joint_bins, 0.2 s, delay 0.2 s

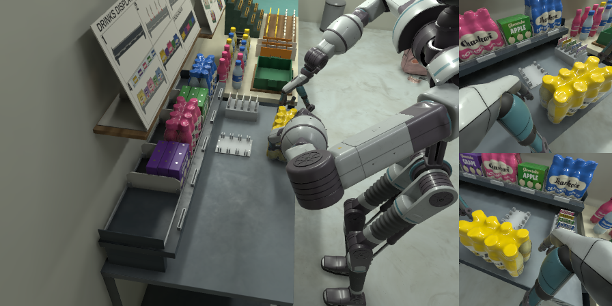R joints 37 88 -62 126 54 -32 59, 420 -354 116, -23 34 -91, 97 1 -24, 85, tips 22 -13 152, 22 130 153, 8 54 93. L joints 88 36 -111 124 34 -56 103, 451 -61 114, -29 -28 -91, -95 22 23, 83, tips 22 14 152, 22 -124 154, 8 -54 93. Torso joints 535. Base. Camera 562 1095 1089, 8 -74 -67, -99 -15 5

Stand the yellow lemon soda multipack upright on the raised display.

121 120 129 132 74 116 170 182 128 128 128 128 128 128 128 128 128 121 120 126 125 102 111 142 179 128 128 128 128 128 128 128 128 128 128 128 128 128
